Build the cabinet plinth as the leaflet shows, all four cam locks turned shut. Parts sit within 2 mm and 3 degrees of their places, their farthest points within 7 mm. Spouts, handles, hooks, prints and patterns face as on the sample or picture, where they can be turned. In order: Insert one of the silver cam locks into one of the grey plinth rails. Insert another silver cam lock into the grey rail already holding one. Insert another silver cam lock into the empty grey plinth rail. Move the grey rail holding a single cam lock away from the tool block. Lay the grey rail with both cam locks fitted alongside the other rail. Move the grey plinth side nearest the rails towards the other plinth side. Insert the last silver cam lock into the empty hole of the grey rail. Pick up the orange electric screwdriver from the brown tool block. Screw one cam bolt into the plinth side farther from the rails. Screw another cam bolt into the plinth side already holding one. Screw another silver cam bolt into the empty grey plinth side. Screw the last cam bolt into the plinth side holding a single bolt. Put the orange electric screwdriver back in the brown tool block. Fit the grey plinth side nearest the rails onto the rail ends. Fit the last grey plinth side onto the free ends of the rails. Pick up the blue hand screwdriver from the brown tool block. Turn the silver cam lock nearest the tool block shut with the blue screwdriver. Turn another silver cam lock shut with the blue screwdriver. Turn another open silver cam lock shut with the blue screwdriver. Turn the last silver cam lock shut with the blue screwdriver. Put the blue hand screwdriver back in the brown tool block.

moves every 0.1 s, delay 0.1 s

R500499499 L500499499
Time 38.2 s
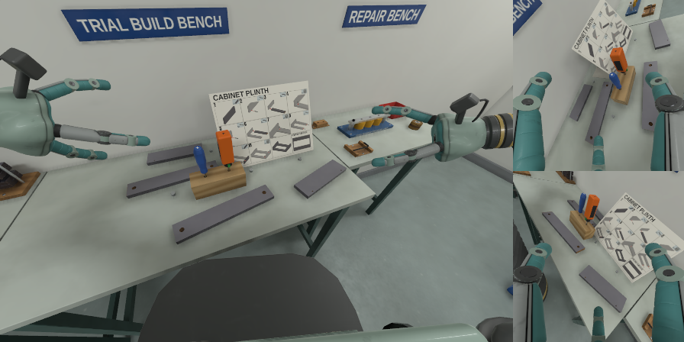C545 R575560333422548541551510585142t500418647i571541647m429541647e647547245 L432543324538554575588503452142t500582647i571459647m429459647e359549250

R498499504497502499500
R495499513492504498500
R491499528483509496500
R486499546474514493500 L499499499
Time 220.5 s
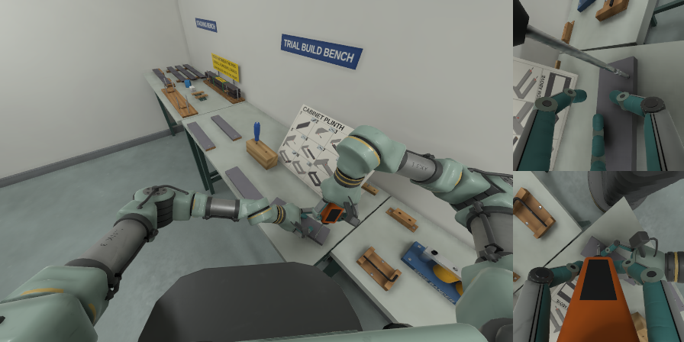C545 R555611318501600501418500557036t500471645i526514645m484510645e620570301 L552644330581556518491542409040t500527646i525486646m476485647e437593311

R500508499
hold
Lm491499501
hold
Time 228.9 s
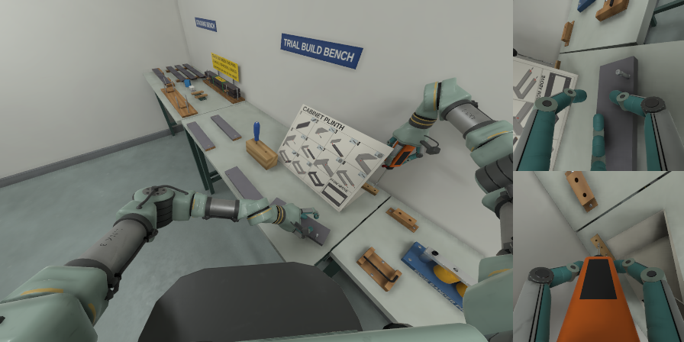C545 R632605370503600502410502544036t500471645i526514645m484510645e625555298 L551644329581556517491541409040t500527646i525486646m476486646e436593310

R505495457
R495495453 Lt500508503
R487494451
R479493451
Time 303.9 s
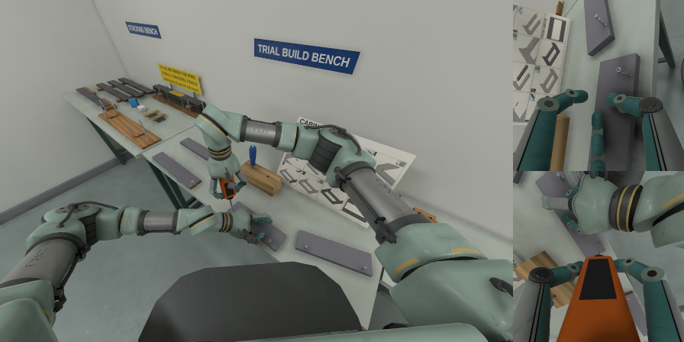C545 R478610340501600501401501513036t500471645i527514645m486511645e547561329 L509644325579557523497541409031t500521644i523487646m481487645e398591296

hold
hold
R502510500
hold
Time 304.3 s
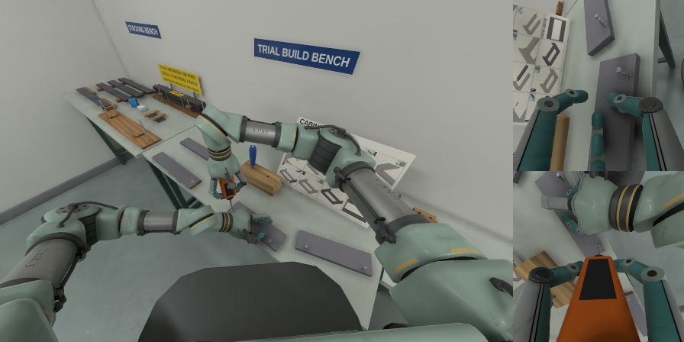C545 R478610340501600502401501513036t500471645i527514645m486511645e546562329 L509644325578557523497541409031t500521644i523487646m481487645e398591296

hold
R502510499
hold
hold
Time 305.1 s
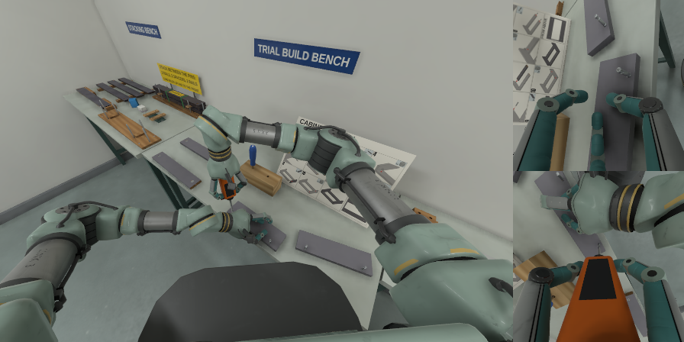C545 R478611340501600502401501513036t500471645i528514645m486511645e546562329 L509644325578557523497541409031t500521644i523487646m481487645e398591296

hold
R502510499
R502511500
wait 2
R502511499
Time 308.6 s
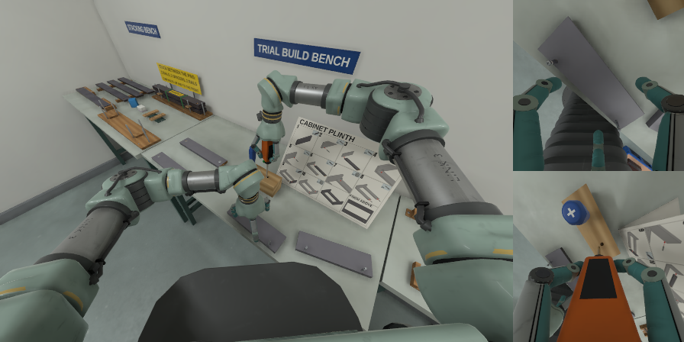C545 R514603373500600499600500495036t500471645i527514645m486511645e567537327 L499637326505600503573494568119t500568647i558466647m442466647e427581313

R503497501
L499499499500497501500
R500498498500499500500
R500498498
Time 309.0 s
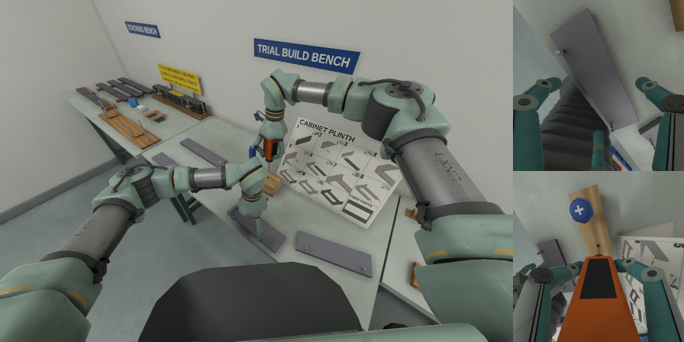C545 R516602375500600500599500513036t500471645i528514645m486511645e568537327 L499638326500600499562500578119t500568647i558466647m442466647e430580314

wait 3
L500498498
R499497497
R498497497
hold
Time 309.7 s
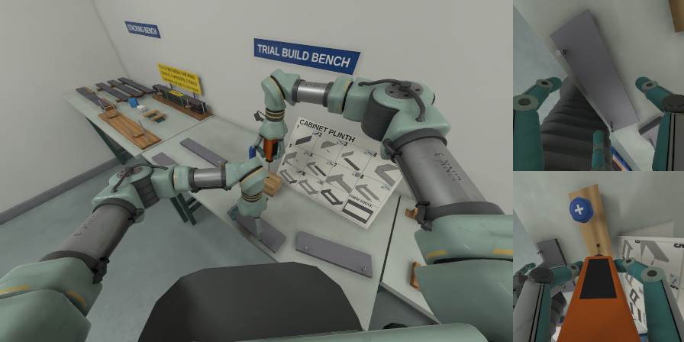C545 R516602375500600499599501514036t500471645i528514645m486511645e568537327 L499638326500600500562500578119t500568647i558466647m442466647e430580314

hold
hold
hold
R499500498
R498503499i461475472m535480469
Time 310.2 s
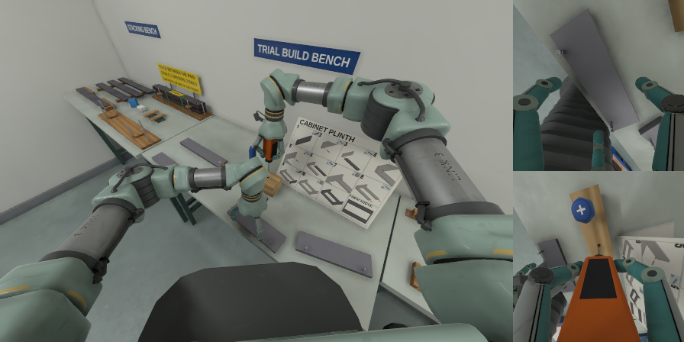C545 R516602375500600499599501514036t500471645i528514645m486511645e568537327 L499637326500600500562500578119t500568647i558466647m442466647e430580314

R498506499
R499507499
R500507498
R500506498
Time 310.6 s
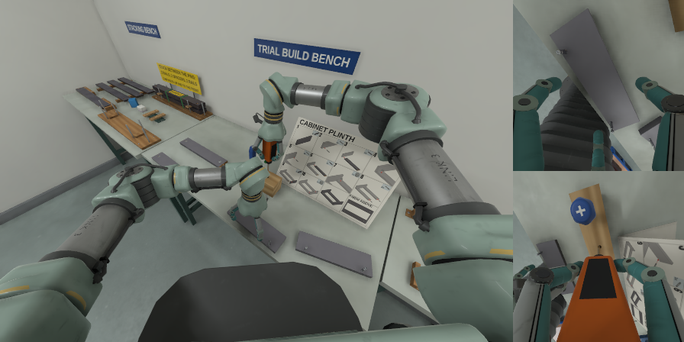C545 R515605375500600499599500514036t500471645i528514645m486511645e567538327 L499637326500600500562500578119t500568647i558466647m442466647e430580314

R500506498
R499506498
R499504498
hold
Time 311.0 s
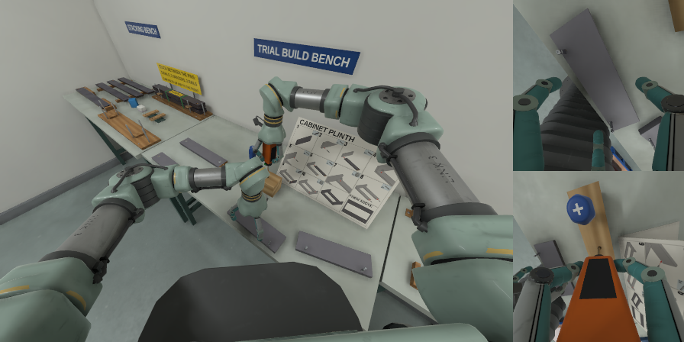C545 R515607375500600499599500514036t500471645i528514645m486511645e567540327 L499637326500600500562500578119t500568647i558466647m442466647e430580314

hold
hold
R500504498
R500511498
R500518498
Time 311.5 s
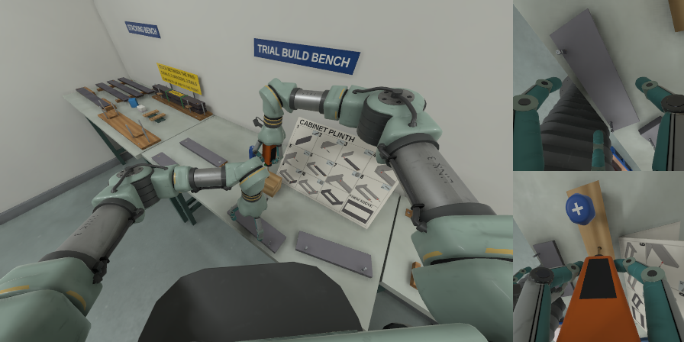C545 R515609375500600499599500514036t500471645i528514645m486511645e567541327 L499637326500600500562500578119t500568647i558466647m442466647e430580314

R500522499
R499521498
R499518498
R499513498
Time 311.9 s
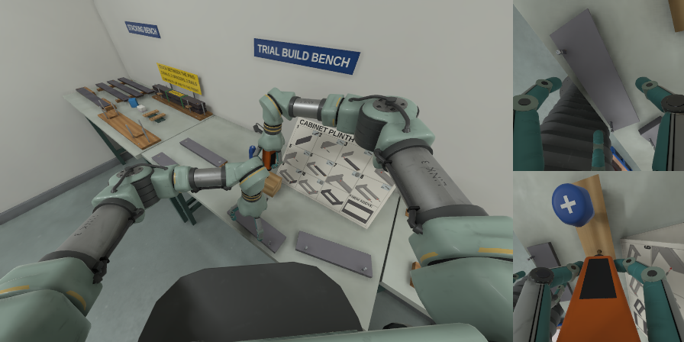C545 R515615375500600499599500514036t500471645i528514645m486511645e567545328 L499638326500600500562500578119t500568647i558466647m442466647e430580314

R499510498
hold
R500503498500499500500t500525489i468480482m528484479
Rt500509497i488492496m511494494
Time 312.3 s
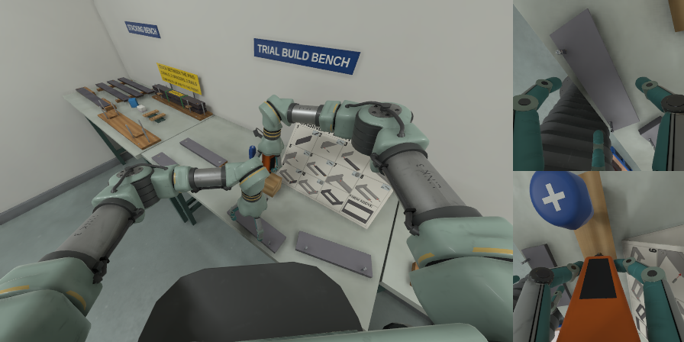C545 R515620375500600499599500514036t500471645i528514645m486512645e567547328 L499637326500600500562500578119t500568647i558466647m442466647e430580314

Rt500499500i500500501m499500500
Rt500498500i501501500m498501500
Rt500497500i502501500m498501500
Rt500497500i503501500m497502500
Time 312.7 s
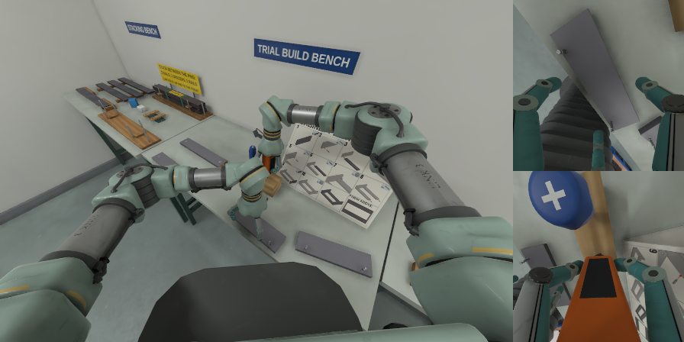C545 R515620375500600499599500514042t500468646i530516646m483513646e567547328 L499637326500600500562500578119t500568647i558466647m442466647e430580314

Rt500489500i508505500m483508500
Rt500491501i508506500m483507501
Rt500495501i505504500
Ri500501500
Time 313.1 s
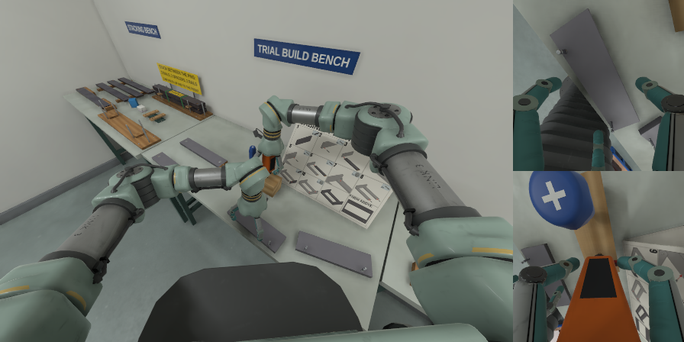C545 R515620375500600499599500514064t500459646i537521646m468519646e567547328 L499638326500600500562500578119t500568647i558466647m442466647e430580314

Rm497501500
hold
hold
Ri499500500m499500500
Rt500499500
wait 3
R500492499 L499505499500501500500
R500483499 L499512499500502500500
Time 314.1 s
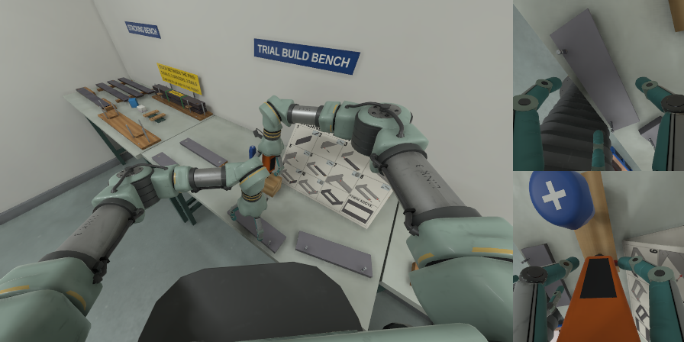C545 R515620375500600499599500514065t500459647i535520646m465520646e567547328 L499637326500600500562500578119t500568647i558466647m442466647e430580314

R500471499 L499519499500503500500
R499461498 L499522498
R500455498 L498522498500502500500
R500453498 L499520498
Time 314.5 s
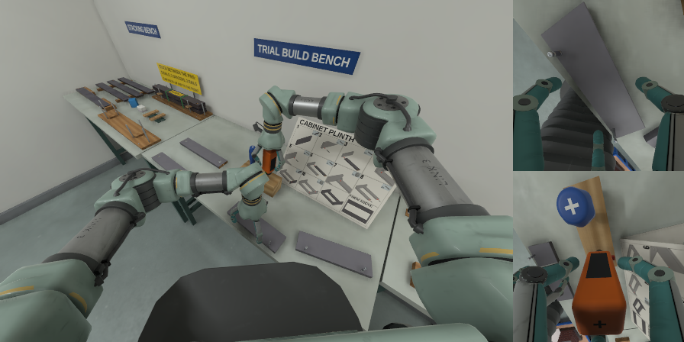C545 R515609375500600499599500514065t500459647i535520646m465520646e567541327 L499644326500600499565500576119t500568647i558466647m442466647e430584313

R500452498 L499516499e500505498
R500454498 L500514499t500494500i497502500m503502500e501503499
R499460498 L500509499t500487500i490506500m509506500e501499501
R500468498 Lm509506500
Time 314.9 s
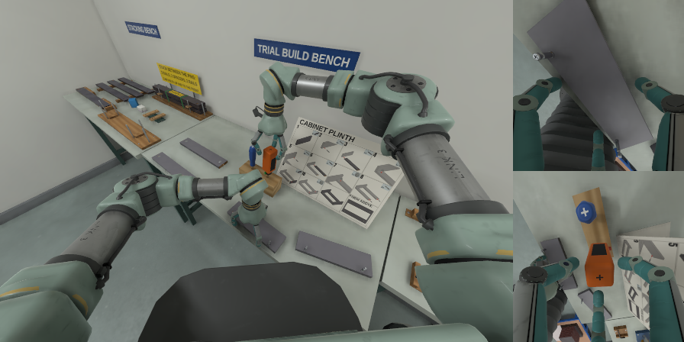C545 R515595375500600499599500514065t500459647i535520646m465520646e566532326 L498650326500600499565500576111t500563647i555468647m444468647e430585312

R500479499 Lt500496500i501500500m499500500
R500489499500501500500 Li497502500m503502500
Lt500496500i491505500m510505500
hold
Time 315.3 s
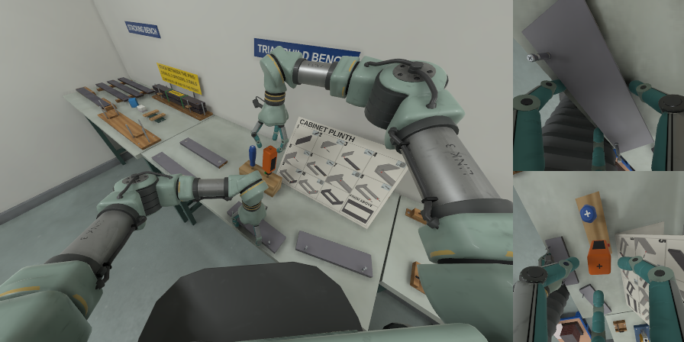C545 R515590375500600499599500514065t500459647i535520646m465520646e566529325 L498650326500600500565500576102t500558647i551470647m448470647e430585313

Lt500488500i485509499m515509499
Lt500487500i487509499m512508499
Lt500483499i486510498m512510498
Lt500481498i489511498m510510498
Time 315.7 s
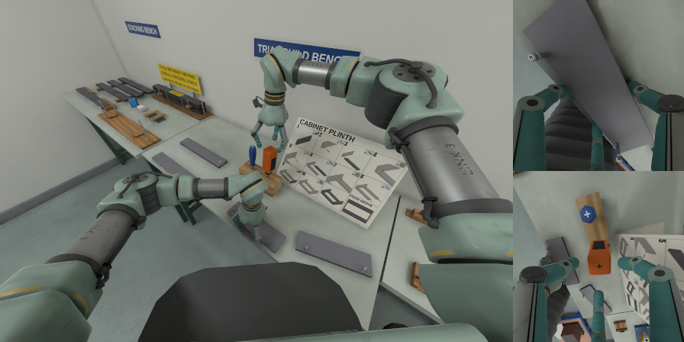C545 R515590375500600499599500514065t500459647i535520646m465520646e566529325 L498650326500600500565500576084t500555647i540474647m460474647e430585313

Li491511498m509511498
Lt500483498i493512498m508512498
R500498498
Li494513498m507514498
R500498498502498499500t500505500i496498500m504498500
R500498497504494498500
R501498496508488497500t500505500i496498500m504498500 L500494499i495513498m506513498
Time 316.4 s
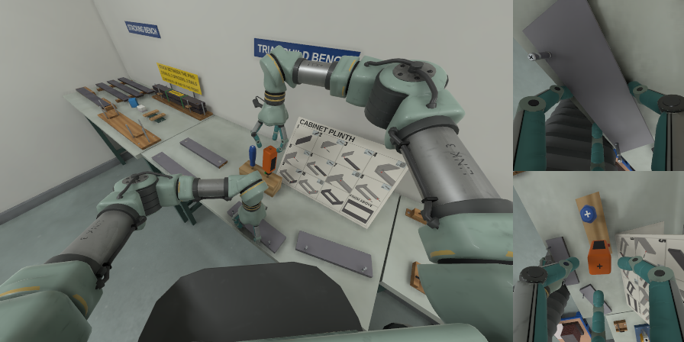C545 R515590375500600500599500515062t500461647i534519646m466519646e566528325 L498650326500600500565500576083t500555647i539475646m461475647e430585313

R502497496512482495500t500504500i496498500m504498500 L500487499
R502495493516475493500t500502500i498499500m502499500 L499478499
R502492489520469492500t500506498i493496498m507496498 L499472500501501499500i496513499m504513499
R502489483522465490500t500502500i498499500m502499500 L499467502501504495500
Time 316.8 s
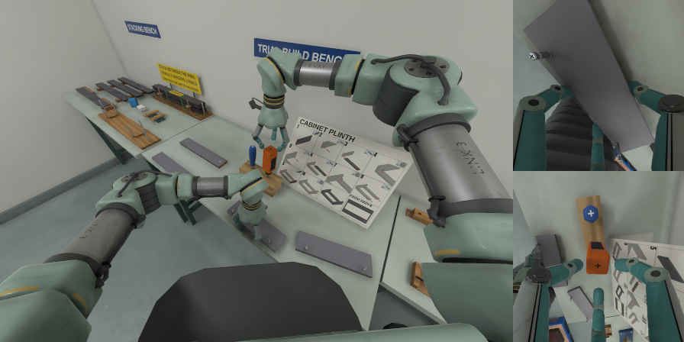C545 R516590374504599511595493530053t500466647i530518646m470517646e569526324 L498647326500600499565501576083t500556646i539476646m461475646e430583313

R503486477522462489500t500506498i493496498m507496498 L499464504502508489500
R502483470522460488500t500498501i501501501m498501501e527482487 L498459509503514480500i497513498m504513498
R501480464521458487500 L496454513504521472500
R499477457520457486500 L494447516504529467500
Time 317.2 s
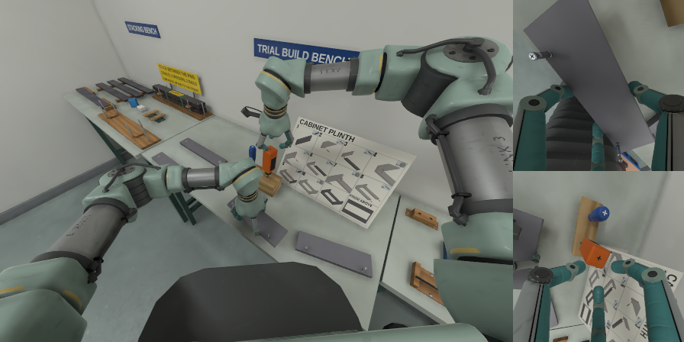C545 R517586369505593537574472561043t500470645i525515645m475515645e577520320 L498637327510600501570493571083t500556646i539476647m460476647e424578313

R497475451518456485500i502501501 L492441518504536466500
R494474446516456485500 L491437518503542468500e468492488
R490475442513456485500 L491437518502546471500
R486477442510457486500 L491440516501549474500
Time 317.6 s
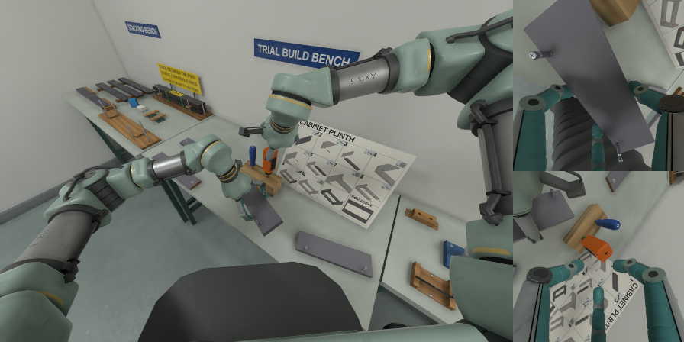C545 R516577354494581558527445579050t500467647i528517647m472517646e587509313 L497617333546588491584460537083t500556646i540476646m461476646e408576308

R481482444506459487500 L491445513500550476500
R476487449502462488500 L492451510499549478500
R472493457498466489500 L493459507499548478500
R470498465496470490500 L494466505498546478500
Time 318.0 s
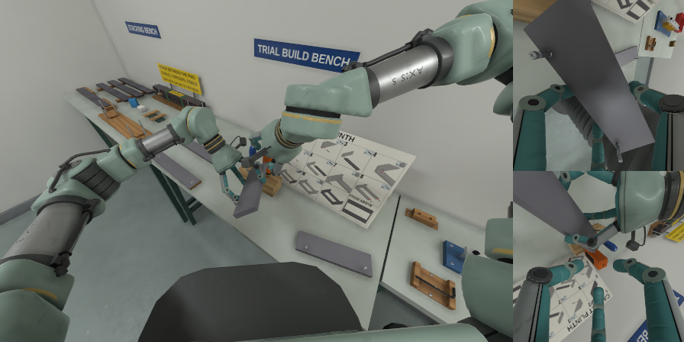C545 R510572339481579559488439578050t500467647i529517647m472517646e587504309 L495602337555577466581441497083t500556646i540476646m461476646e410569311

R473501475495476492500 L495474503499543476500
R477503482495482495500 L497481502499540475500
R484502489496489497500 L498488501500533476500
L500492500500525479500
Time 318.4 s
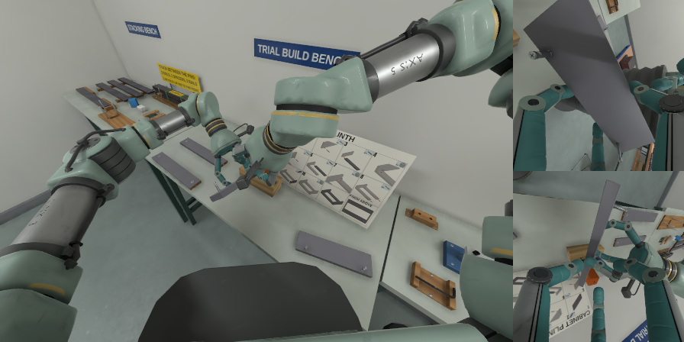C545 R501572329473583548459445573050t500467647i529517647m472517646e583501309 L493593338549562439554423465083t500556646i539476646m461476646e422559317

L500495499500516485500
hold
hold
hold
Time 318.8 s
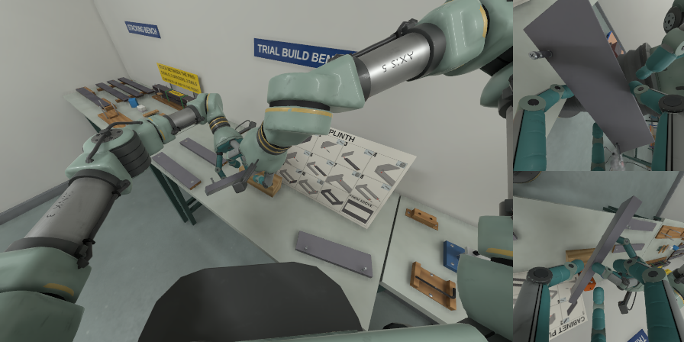C545 R499573328472585545455447572050t500467647i529517647m472517646e581502310 L492591338545553428529415456083t500556646i539476646m461476646e430557319

hold
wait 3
R500499498
L500499496
L499499495
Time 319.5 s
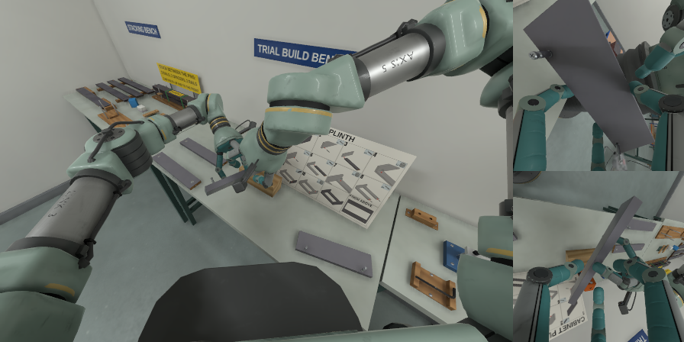C545 R499573328472585545455447572050t500467647i529517647m472517646e581502310 L492591338545553428528415455083t500556646i539476646m461476646e431556319

hold
hold
hold
hold
R498504502
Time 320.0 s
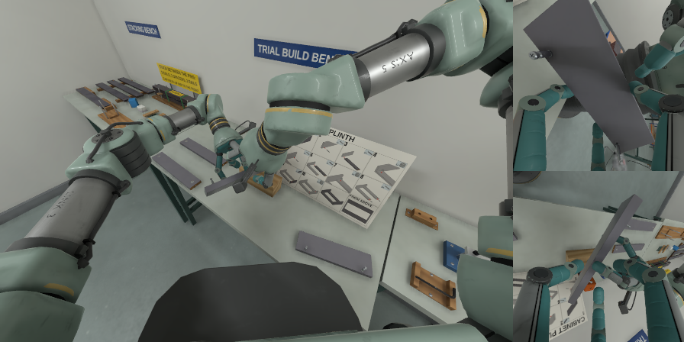C545 R499573328472585545455447572050t500467647i529517647m472517646e581502310 L492591338545553428528415455083t500556646i539476646m461476646e430557319

R496509504
R495515507501500500500
R494517509 L500499498
R494518509
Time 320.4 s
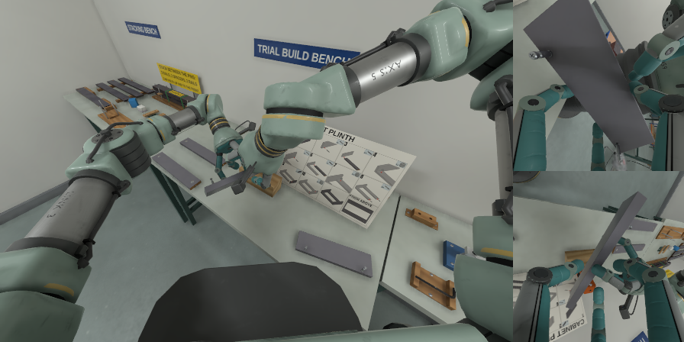C545 R497577330472584546455446572050t500467647i529517647m472517646e579504312 L492591338545553428528415455083t500556646i539476646m461476646e430557319

R494518509
R494516508
R495515507
R496510504
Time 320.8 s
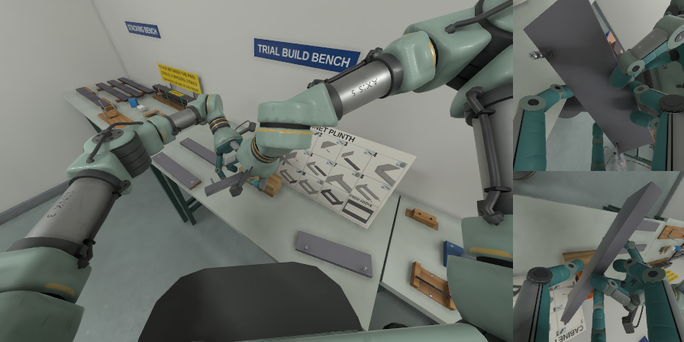C545 R496582333472584546455446572050t500467647i529517647m472517646e577507314 L492591338545553428528415455083t500556646i539476646m461476646e430557319

hold
hold
Rt500504500i496498500m503498500
Rt500512500i490494500m510494500
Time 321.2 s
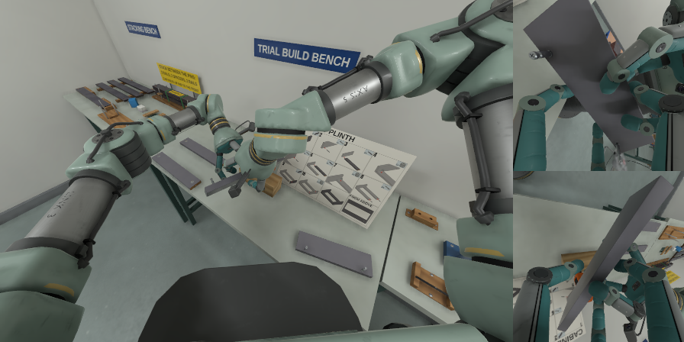C545 R495584334472584546455446571049t500467647i528516647m472516646e576509316 L492591338545553428528415455083t500556646i539476646m461476646e430557319

Rt500504499i494497498m505497499
Rt500502500i498499500m502499500
Rt500502500i498499500m502499500
Rt500508499i492495498m508495498
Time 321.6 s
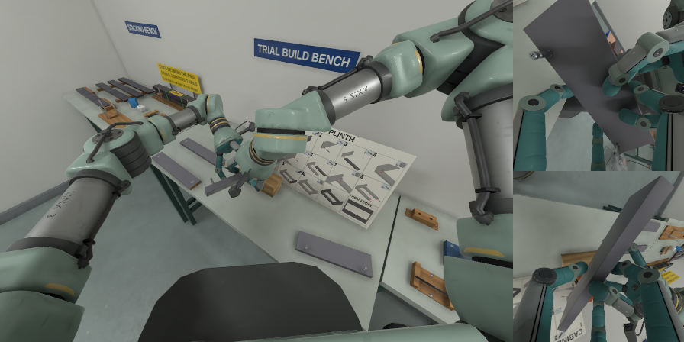C545 R495584334472584546455446571037t500473646i522513646m477513646e576509316 L492591338545553428528415455083t500556646i539476646m461476646e430557319

Rt500502500i498499500m502499500
Rt500502499i497498499m503498499
Rt500507497i492495496m508495496
Rt500502500i498499500m502499500
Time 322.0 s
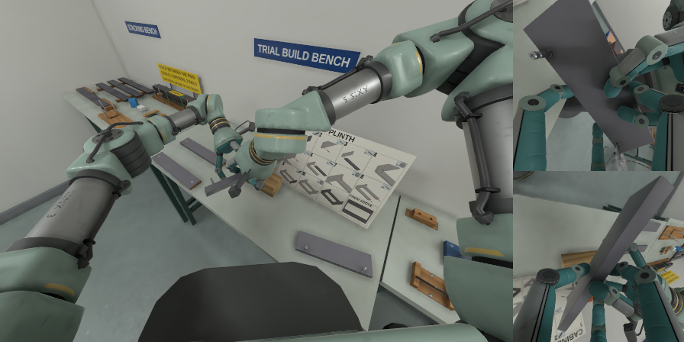C545 R495584334472584546455446571027t500478646i518511646m481511645e576509316 L492591338545553428528415455083t500556646i539476646m461476646e430557319

Rt500506498i492495497m507496497
Rt500511495i489493494m511493494
Rt500513494i487491492m513491492
Rt500514494m511491494
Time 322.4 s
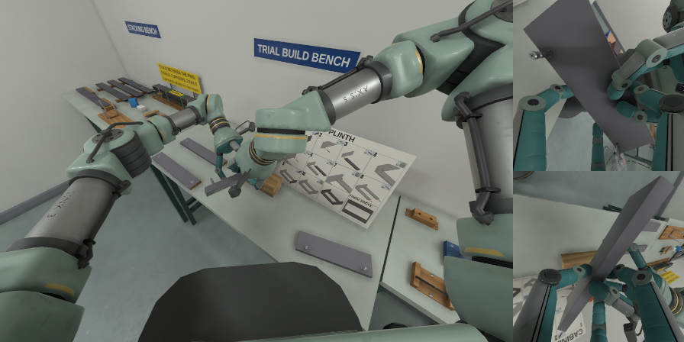C545 R495584334472584546455446571013t500481645i509508642m490508642e576509316 L492591338545553428528415455083t500556646i539476646m461476646e430557319

Ri494492496m506492496
Rt500514494i496491497m504492497
Rm504491497
Ri496490496
hold
Rt500515493i497490496m503490496
hold
Lt500491500i498505500m502505500
Rt500514493i498489496m502489496 Lt500499500i499500500m500500501
Lt500502500i501499500m499499500
Lt500503500i503499500m497499500
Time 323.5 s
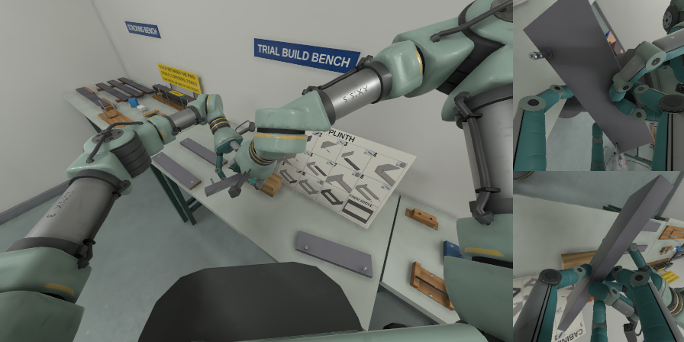C545 R495584334472584546455446571012t500481645i509507643m491507643e576509316 L492591338545553428528415455085t500557646i539475646m460475647e430557319

Lt500504500i504499500m496499500
Ri499490497m501490497 Lt500507500i512495500m488495500
Lt500513500i522490499m479490499
Lt500509500i518492500m483492499
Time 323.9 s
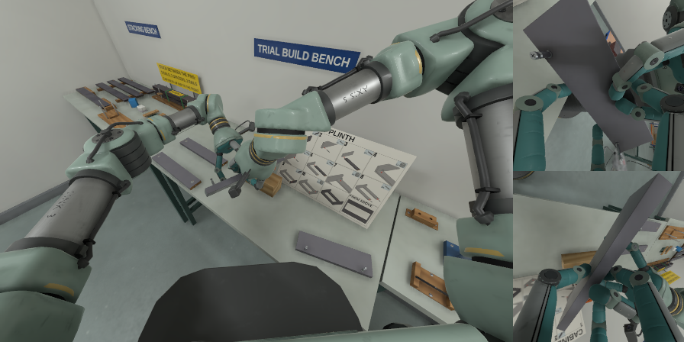C545 R495584334472584546455446571012t500480646i509506642m491506642e576509316 L492591338545553428528415455099t500563647i546472647m453472647e430557319

Ri500490498m500490498 Lt500503500i510496500m491496499
Lt500498500i501500500
hold
hold
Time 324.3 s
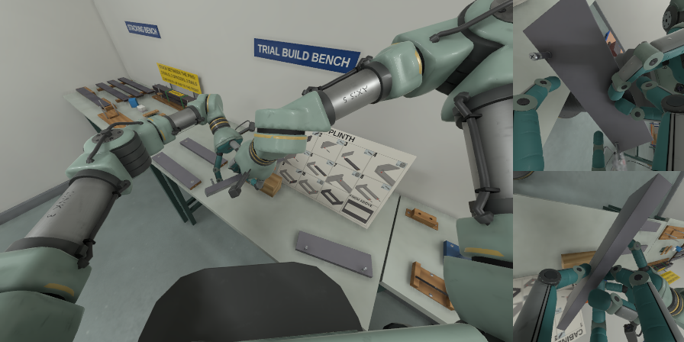C545 R495584334472584546455446571012t500479646i509506643m491506643e576509316 L492591338545553428528415455121t500568647i559466647m441466646e430557319

Rt500517492i501490497m499490497
L500499497
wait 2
R502498496 L497495502503498500500
R503497494 L493490508505496500500
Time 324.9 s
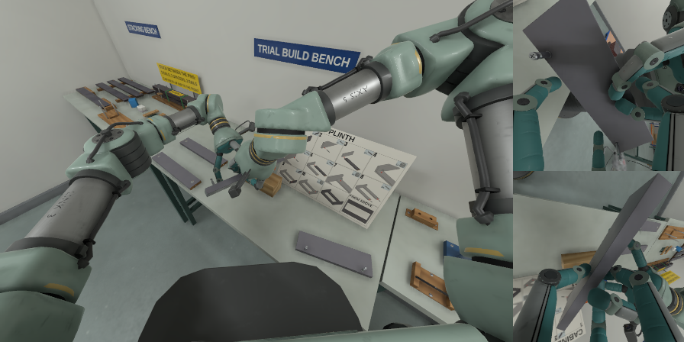C545 R495584334472584546455446571012t500479646i509506643m491506643e576509316 L492591338545553428528415455120t500568647i559466646m441466646e430557319

R504497492 L489485514508493500500
R504497491 L486483517510491500500t500504500i503498500m497498500
R505498490 L483489519512490500500t500512500i510494500m490494500
R505498490 L479499519513489500500t500513500i512493500m488493500
